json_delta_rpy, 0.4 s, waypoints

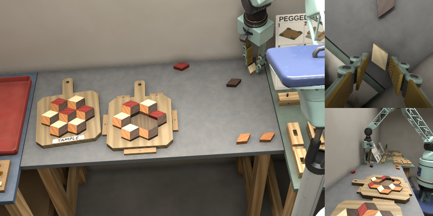R 822 186 841, 5 -7 -100, 79 61 0, 46. Base. Camera -634 521 2285, 65 3 -76, -3 -100 -6

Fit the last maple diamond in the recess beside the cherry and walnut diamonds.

{"arm": {"position": {"x": -0.1, "y": 0.0, "z": -3.4}, "rotation": {"roll": 0.1, "pitch": -0.3, "yaw": 0.0}, "grip": 0.14}, "base": {"forward": 0.0, "left": 0.5, "turn_left": 0.0}}
